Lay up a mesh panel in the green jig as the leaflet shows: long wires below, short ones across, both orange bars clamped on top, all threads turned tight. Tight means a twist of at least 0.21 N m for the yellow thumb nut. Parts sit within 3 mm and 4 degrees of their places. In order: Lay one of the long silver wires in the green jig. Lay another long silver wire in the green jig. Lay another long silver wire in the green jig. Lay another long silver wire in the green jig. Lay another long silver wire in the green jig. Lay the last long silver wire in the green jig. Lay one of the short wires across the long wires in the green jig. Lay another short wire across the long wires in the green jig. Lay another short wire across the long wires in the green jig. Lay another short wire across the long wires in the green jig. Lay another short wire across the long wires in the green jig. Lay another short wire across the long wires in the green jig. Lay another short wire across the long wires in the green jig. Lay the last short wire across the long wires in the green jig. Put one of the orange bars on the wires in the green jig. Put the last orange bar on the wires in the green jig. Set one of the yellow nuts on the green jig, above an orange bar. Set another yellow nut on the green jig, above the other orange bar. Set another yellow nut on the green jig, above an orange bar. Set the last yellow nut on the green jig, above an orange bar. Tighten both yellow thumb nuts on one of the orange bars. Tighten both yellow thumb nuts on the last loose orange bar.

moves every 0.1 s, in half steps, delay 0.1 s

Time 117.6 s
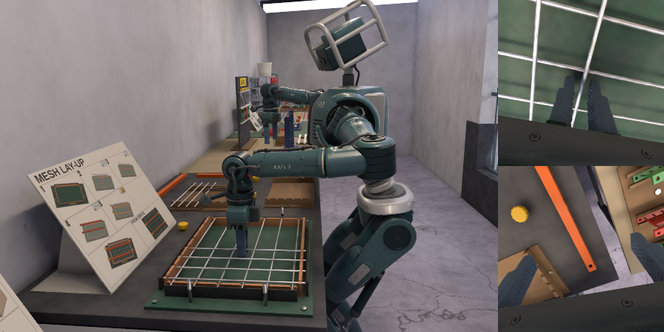C513 R522571684500600500534500594110e583532724 L493606473501600500516500599016e566545456

L500454502500500500528
L495440519500506500500
L488436540500514500500
L480454567500522500500
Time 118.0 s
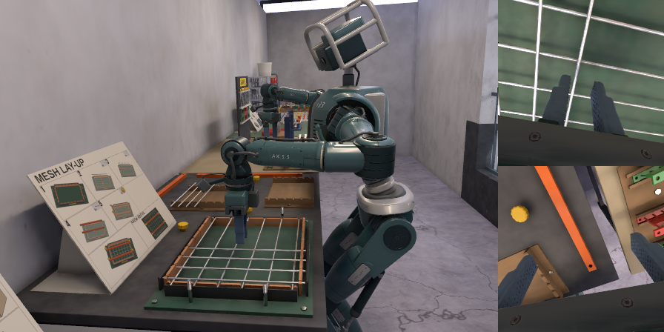C513 R522571684500600500534500594110e583532724 L492594478501600500520500598034e564543456

L475476589500530500500
L475488599500536500500
L473492598500536500500
L472492600500534500500
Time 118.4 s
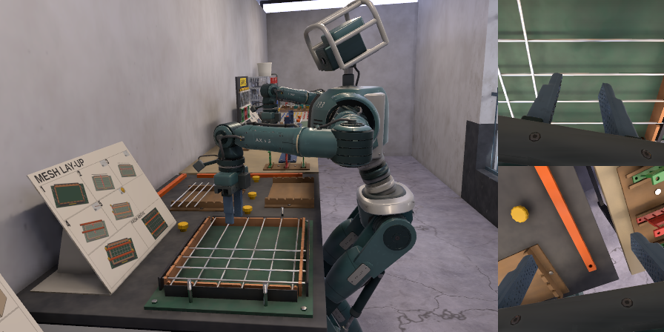C513 R522571684500600500534500594110e583532724 L486590498501600499544500590044e550535458

L472492600502534500500
L472490600502536500500e421454537
L472490600502536500500
L472490600500534500500
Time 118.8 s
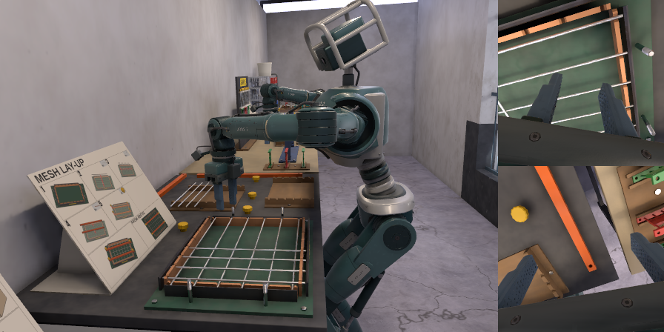C513 R522571684500600500534500594110e583532724 L480588520501600500566500575044e532526466

L472492600500534500500
L471490598502534500500
L471490598502534500500e435472567
L473492598500536502500e437474576
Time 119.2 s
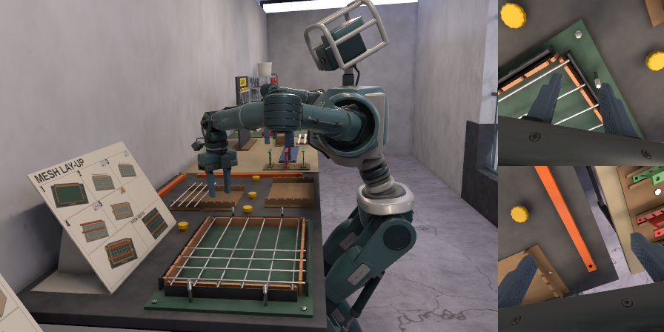C513 R522571684500600500534500594110e583532724 L474586541501600500583499556044e516520480

L472490602500536502500e440482580
L472492600502534500500e446490582
L471492598502534500500e452492583
L473490598502534500500e457496586
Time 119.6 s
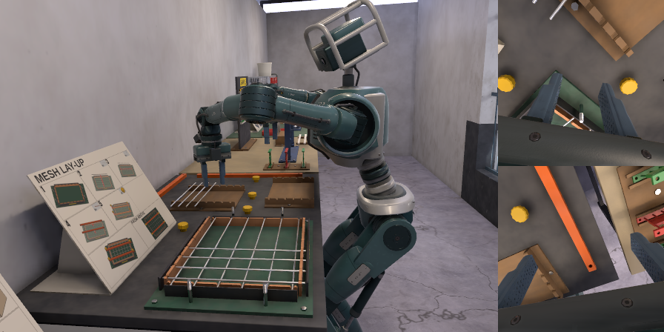C513 R522571684500600500534500594110e583532724 L468585563501600499595500532044e503517498

L472490600500536500500e462498592
L472492600500536502500e467504595
L470492600501534502500e474508594
L471490598502534500500e481508596
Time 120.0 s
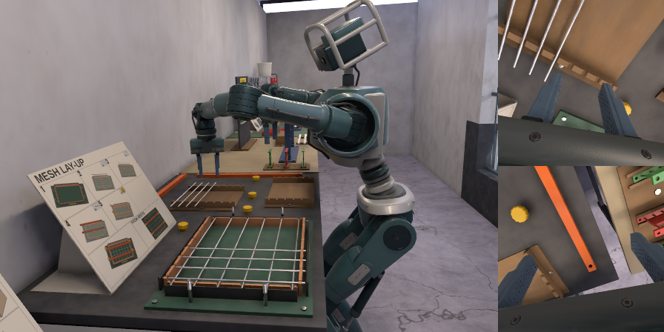C513 R522571684500600500534500594110e583532724 L463583583500600499600500509044e497517514

L474490594502532500500
L480494575500526502500
L484496550500518502500
L490498524
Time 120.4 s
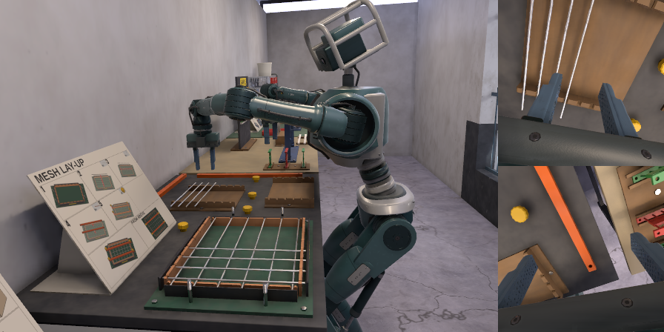C513 R522571684500600500534500594110e583533724 L457581602501600499599499486044e494520537

L496500507502502500500
hold
hold
hold
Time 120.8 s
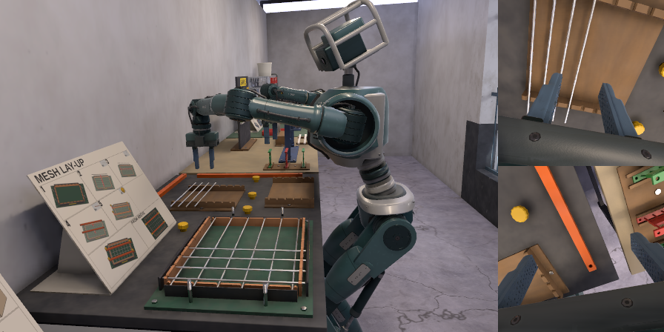C513 R522571684500600500534500594110e583533724 L457581603500600500599500485044e494520537

L500522500500500502474
L499546498
L499574498e494532501
L500586498500502500500e493538503
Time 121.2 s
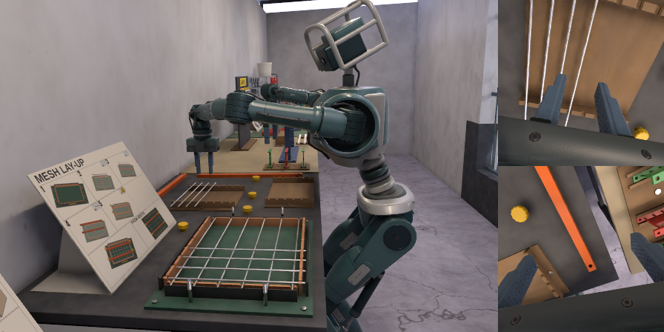C513 R522571684500600500534500594110e583533724 L457588602500600500599500485030e494522537

L502580500e495536505
L500560500
L498546500
L500538498
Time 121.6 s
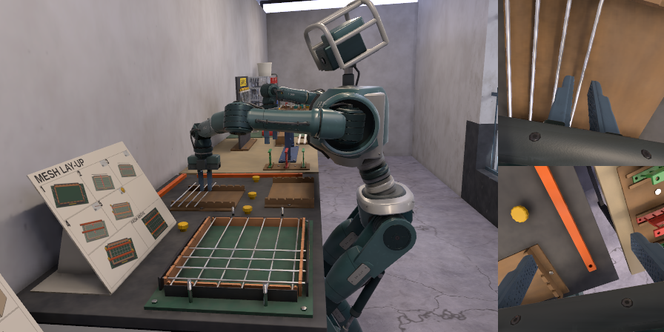C513 R522571684500600500534500594110e583532724 L457604602500600500599500484018e492531538

L500522500
hold
hold
L500500500
L500500500500500500482
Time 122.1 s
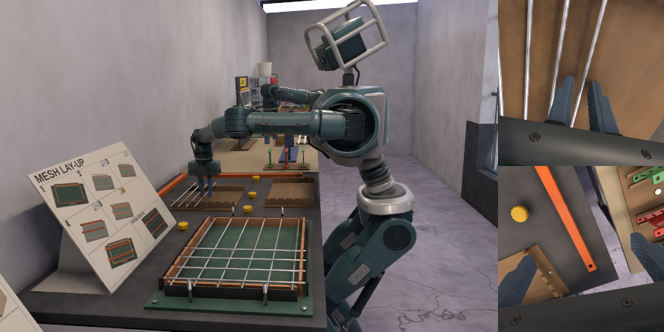C513 R522571684500600500534500594110e583532724 L457607602500600500599500484018e492533538

hold
hold
hold
hold
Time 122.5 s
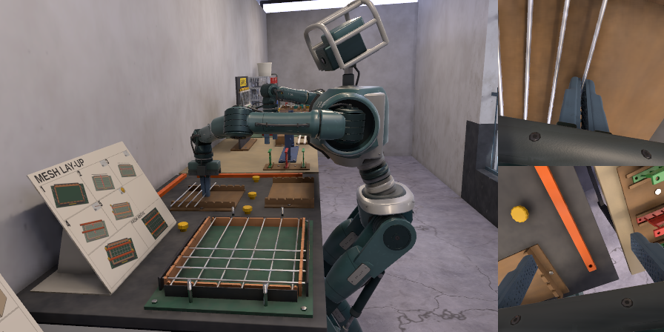C513 R522571684500600500534500594110e583532724 L457607602500600500599500484003e492533538

hold
L500478500
L501454496
L506436483500494500500
L512434466500488498500e505452460
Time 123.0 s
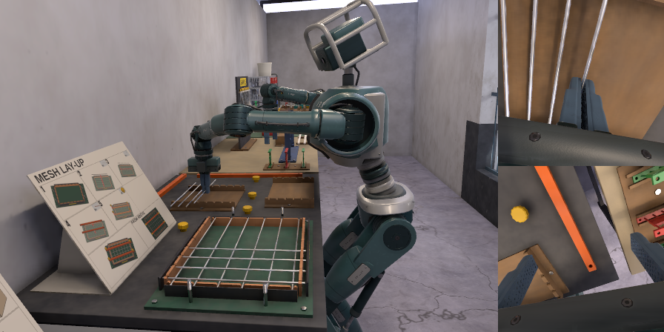C513 R522571684500600500534500594110e583532724 L457601602499600500599501485003e493528536

L519452445500478498500e509456436
L526478424500470500500
L529496412500466500500
L529498410500464498500
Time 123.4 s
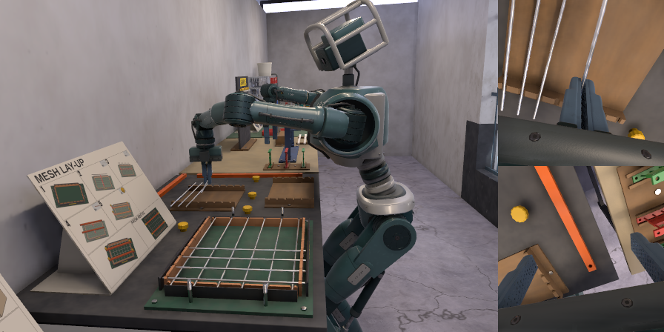C513 R522571684500600500534500594110e583532724 L462592588499600500600501503003e495522519

L530500408499464498500
L530500406499464498500e533486413
L530502406499464498500e538486417
L530500408500464500500
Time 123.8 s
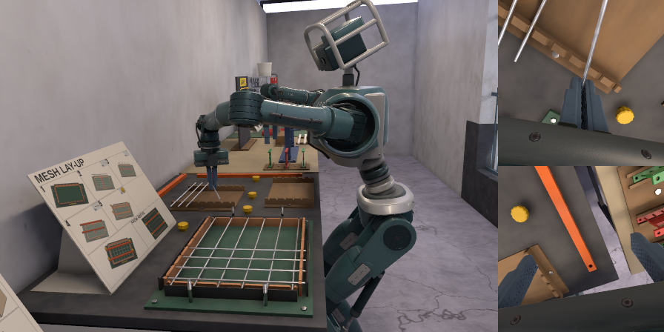C513 R522571684500600500534500594110e583532724 L467592571500600500597500526003e500520505

L529500410500466500500
L530500408500464500500
L532500409500464498500
L532500409499466498500
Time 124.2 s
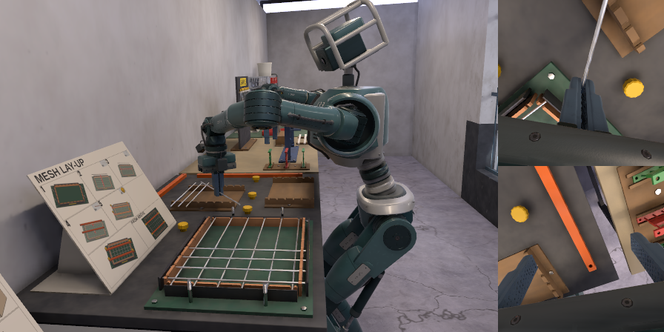C513 R522571684500600500534500594110e583533724 L475592549499600501584500554003e513521482

L529500410498466500500e565510435
L529500410500464500500
L529500410500464498500
L530500408499466498500
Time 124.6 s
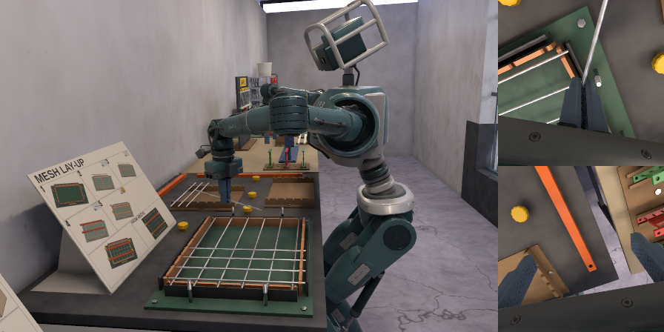C513 R522571684500600500534500594110e583532724 L481592529500600501567500574003e529525468

L529500410498466500500
L530500408500464500500
L530500408500464500500
L530500408498466500500
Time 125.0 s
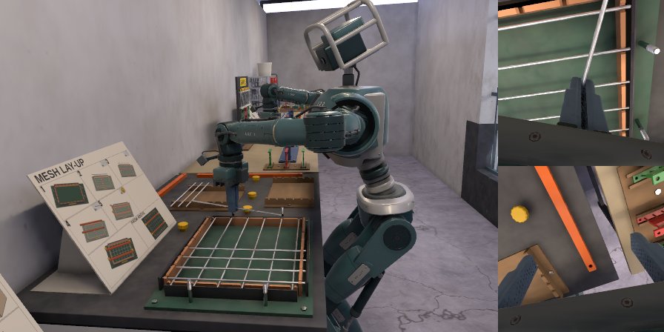C513 R522571684500600500534500594110e583532724 L488592509500600501545499589003e547534459

L529500410498466500500
L526498416498468500500
L520500431500474500500e552536496
L515500452500482500500
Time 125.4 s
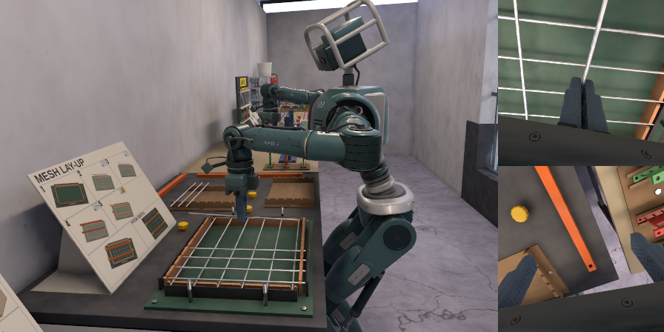C513 R522571684500600500534500594110e583532724 L494592490500600500522500598003e562543456

L507500477498490500500
hold
L500500500
L500500500
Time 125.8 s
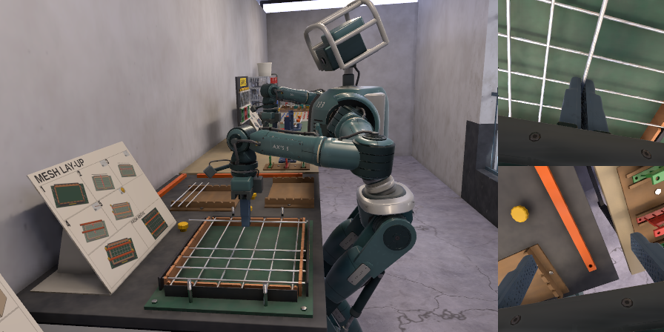C513 R522571684500600500534500594110e583532724 L495592486500600500515500599003e564544456

L500504500
L500518500
L498536501500500498500
L498546501
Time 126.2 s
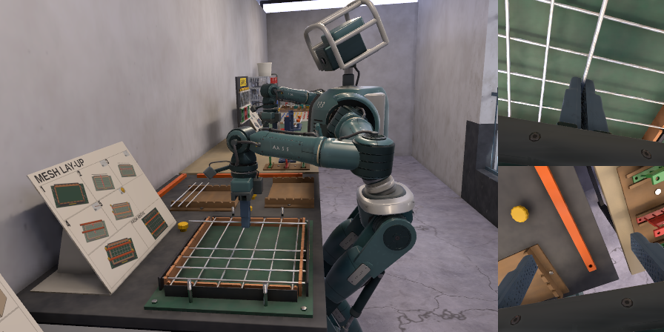C513 R522571684500600500534500594110e583532724 L496595486500600500515500599003e564544456

L498544500
L500534500
L500522500
L500518500
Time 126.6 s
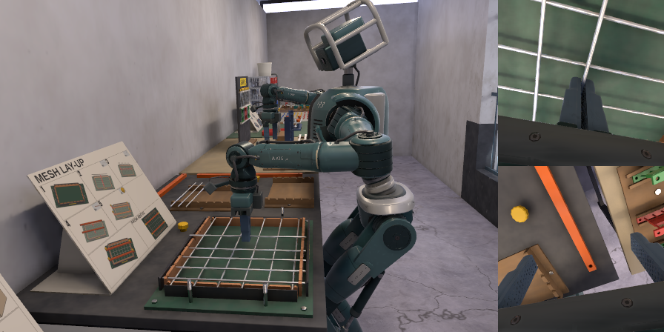C513 R522571684500600500534500594110e583532724 L495603486501600500516500599003e564543456

L500516500
hold
L500508500500500498513
hold
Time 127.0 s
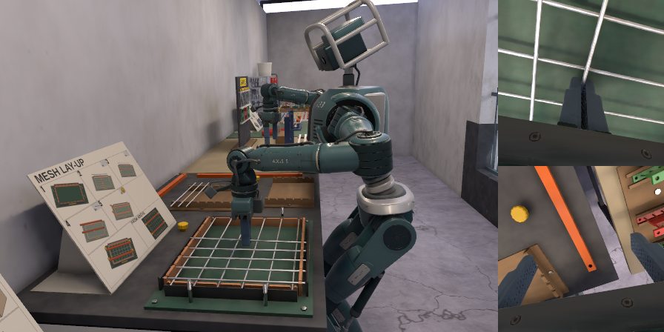C513 R522571684500600500534500594110e583532724 L495605486500600500516500599003e564543456

hold
hold
hold
hold
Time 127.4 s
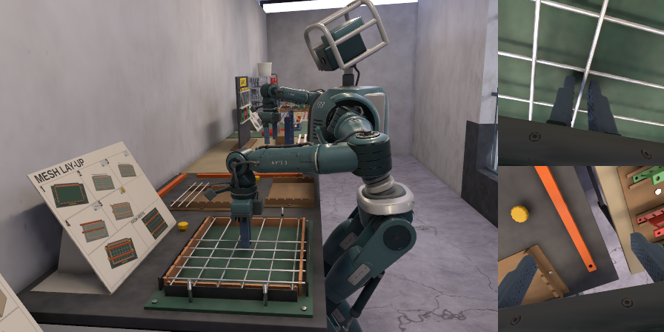C513 R522571684500600500534500594110e583532724 L495606486501600500516500599016e563543456

L500474500
L499448504500502500528
L491436522500508500500
L483438545500516500500
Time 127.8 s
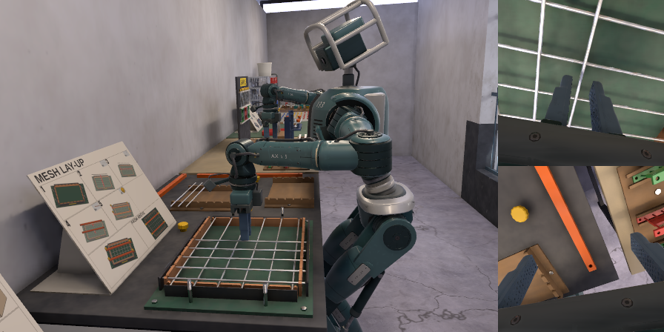C513 R522571684500600500534500594110e583532724 L494597488501600500518500598031e562542456

L473456570500526500500
L467478589500534500500
L463490598500538500500
L463490598500538500500
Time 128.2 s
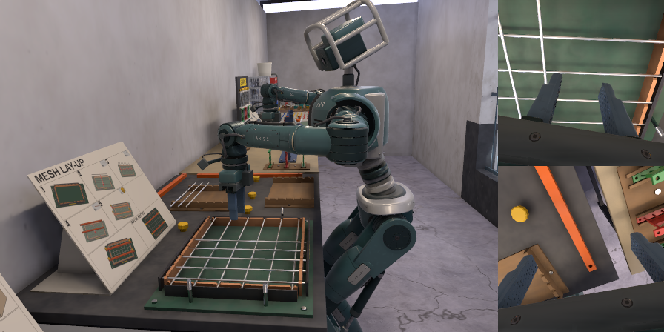C513 R522571684500600500534500594110e583532724 L488590506501600499540500591044e546534459

L463490598502538500500e410450543
L462490600502538500500
L463490598500538500500
L463492598500538500500
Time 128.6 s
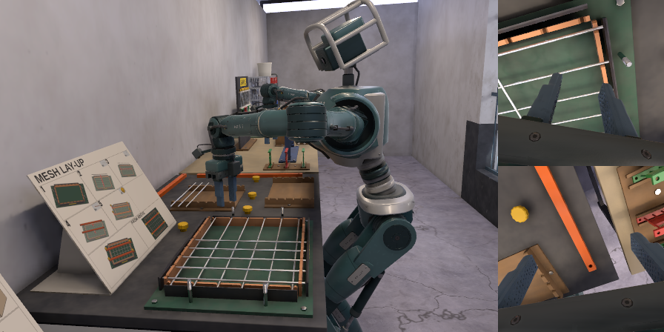C513 R522571684500600500534500594110e583532724 L479588527501600499565500576044e527524470

L461490598502538500500e424470570
L461490598502536500500e431472574
L462490600501538502500
L462490600501538502500
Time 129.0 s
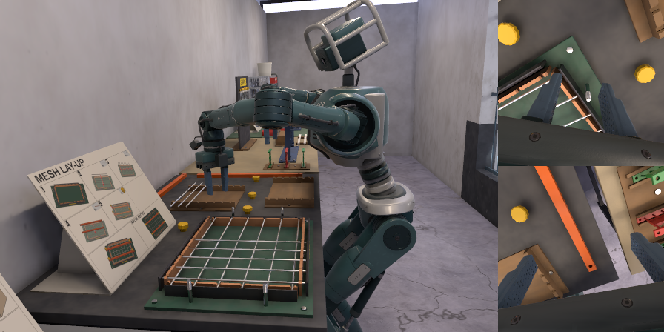C513 R522571684500600500534500594110e583533724 L471586549501600499584500555044e511518486

L463490598502538500500
L463490598500538500500
L462490600500538502500e457494595
L463490598501536502500e465496595
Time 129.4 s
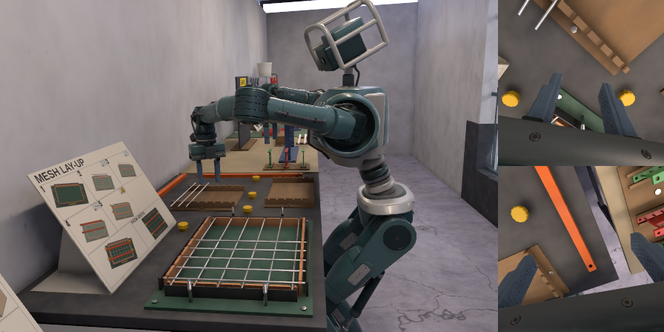C513 R522571684500600500534500594110e583532724 L463584570501600499596499529044e500518506

L461490598501536502500e471502596
L461490598500538500500
L461490598500538500500
L464492594501536502500
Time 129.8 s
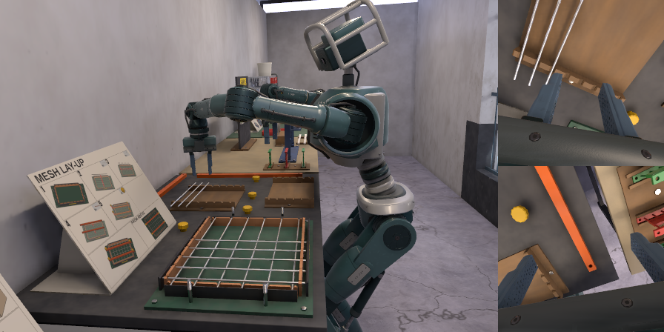C513 R522571684500600500534500594110e583532724 L455582592501600499600499501044e494520529

L470494573501528502500
L478494550501520502500
L488496526500510502500
L496498509
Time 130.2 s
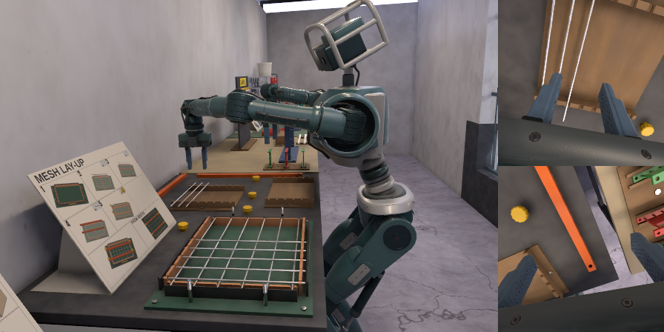C513 R522571684500600500534500594110e583532724 L450581604500600500599500485044e494522543

hold
hold
hold
L498522500500500500474
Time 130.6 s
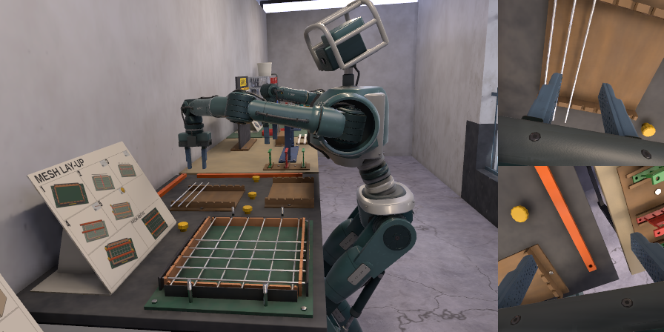C513 R522571684500600500534500594110e583532724 L450581604500600500599500485044e494522543

L499548498e496518501
L499574498e496528499
L500586498500502500500e496536499
L500580500
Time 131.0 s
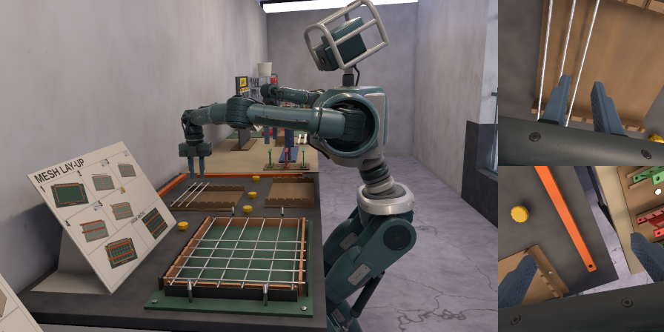C513 R522571684500600500534500594110e583533724 L450595603500600499599500485018e493528543

L500560500
L500546500
L500538500
L498524500
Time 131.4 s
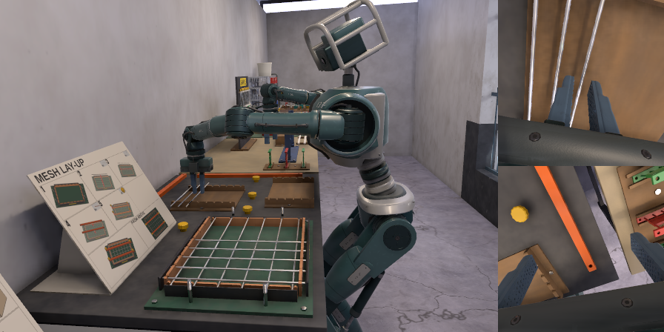C513 R522571684500600500534500594110e583533724 L450606603500600499599500484018e493535544

hold
hold
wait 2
L500498500500500500482
hold
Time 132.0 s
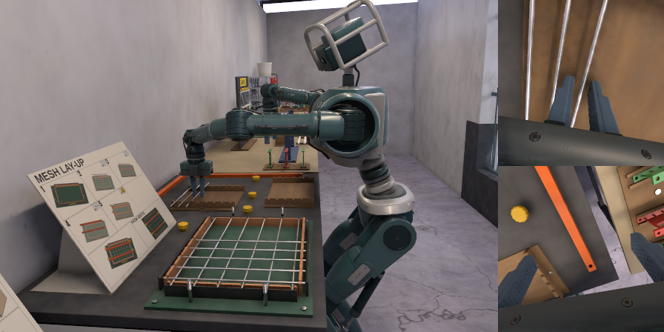C513 R522571684500600500534500594110e583533724 L450607603500600499599500484018e493535544

hold
hold
hold
hold
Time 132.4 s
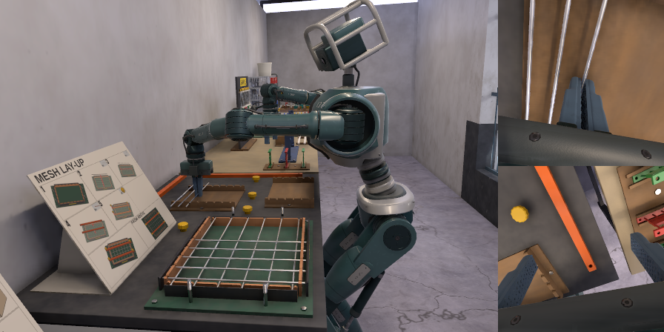C513 R522571684500600500534500594110e583533724 L450607603500600499599500484003e493535544

L500478500
L503454497
L508436485502494500500
L516434469500488500500e500454455
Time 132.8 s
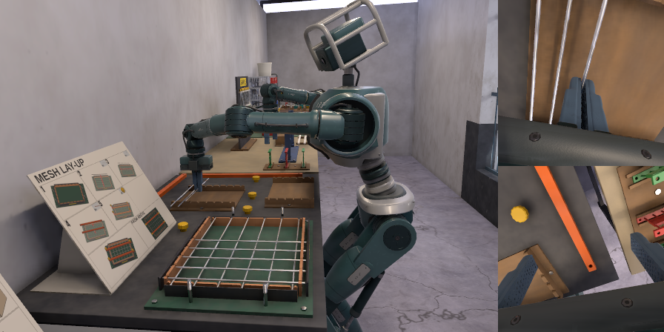C513 R522571684500600500534500594110e583533724 L450599602500600500599500486003e493531541

L523454448500478500500e503454435
L531478431500470498500
L535494422500466498500
L538500418500464498500
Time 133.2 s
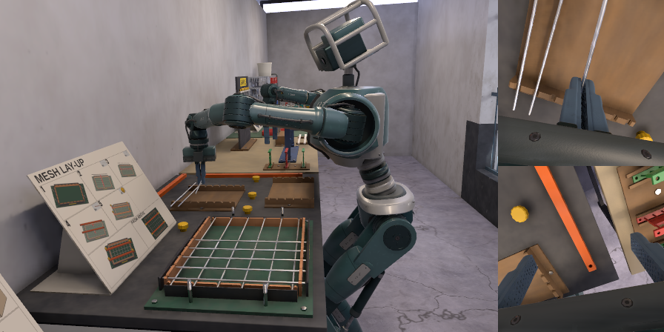C513 R522571684500600500534500594110e583533724 L456592588499600500600501506003e494523524

L538500418499464498500
L538500417499464498500e526482416
L538500417500464500500
L538500418500464500500
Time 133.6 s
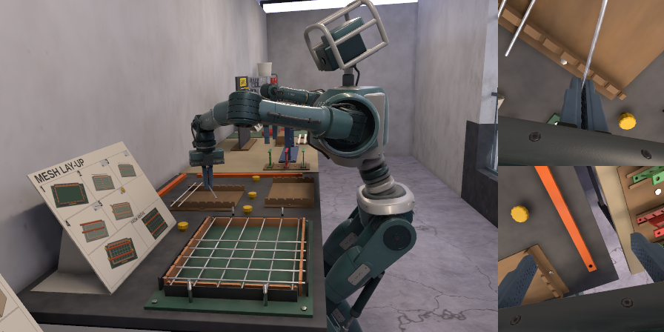C513 R522571684500600500534500594110e583532724 L465592571499600500595500533003e499520505

L536500416500464498500
L536500416499466498500
L538500418498466500500
L538502418500464500500e554500428
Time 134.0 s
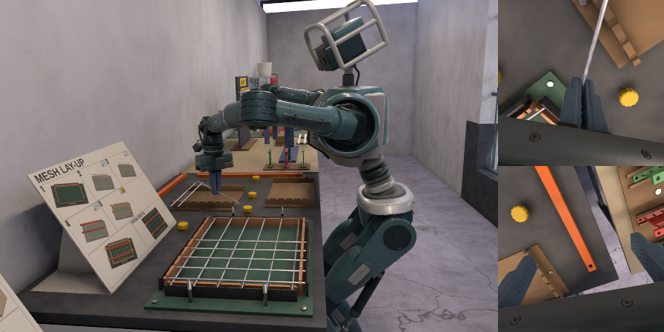C513 R522571684500600500534500594110e583532724 L473592553500600500583500556003e509520488

L536500416500464498500
L536500418500466498500
L537500420498466500500
L538500418498464500500
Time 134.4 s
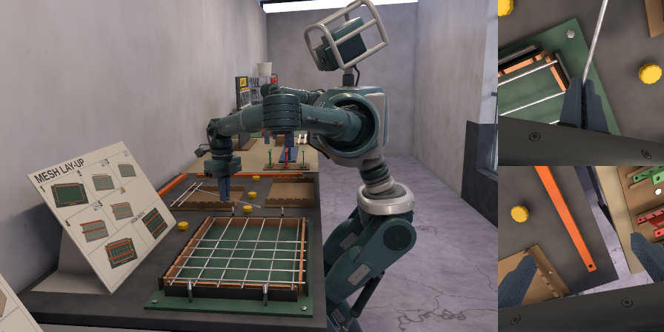C513 R522571684500600500534500594110e583533724 L481592535500600500565500576003e523523473

L538500418500464498500
L536500418500466498500
L536500418498466500500
L536500418498464500500
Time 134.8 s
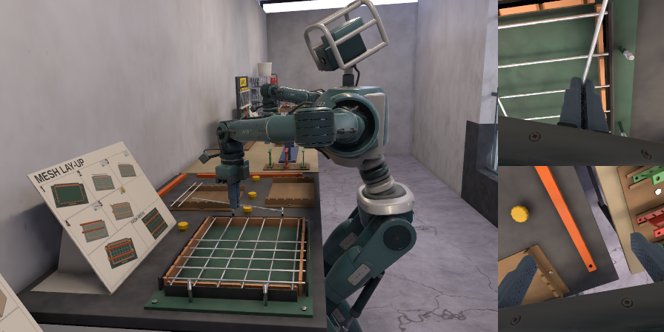C513 R522571684500600500534500594110e583533724 L489592517500600500542500591003e540531462

L535500420500466500500
L534500424500468500500
L527498438500474500500
L518500459498482500500
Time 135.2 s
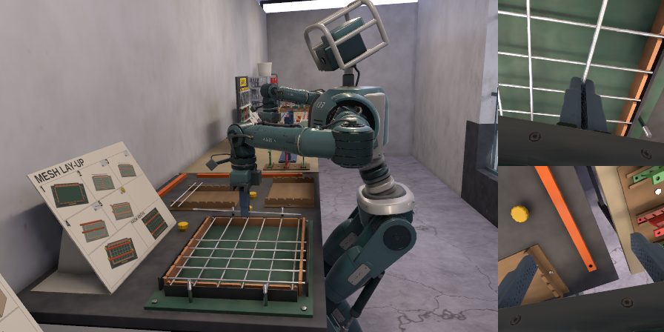C513 R522571684500600500534500594110e583533724 L496592501500600501520499598003e557540456

L509500479498490500500
L504500493
hold
hold
L500518502500500498500
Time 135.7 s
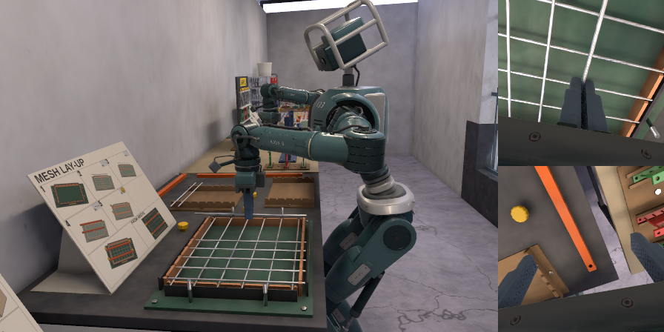C513 R522571684500600500534500594110e583533724 L497592498500600500515500599003e560541456

L498538501
L498546500
L500544500
L500534500500500500500
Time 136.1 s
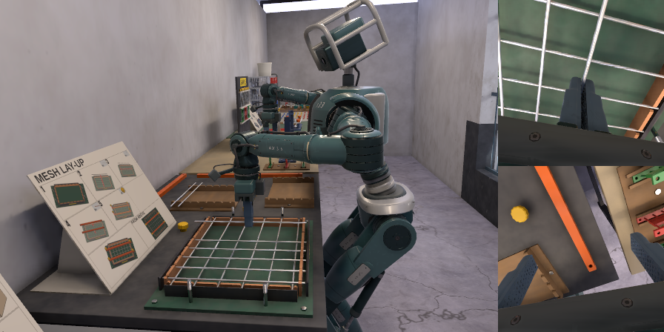C513 R522571684500600500534500594110e583533724 L497600498501600500515500599003e559541456

L500524500
L500518500
L500514500
L500510500
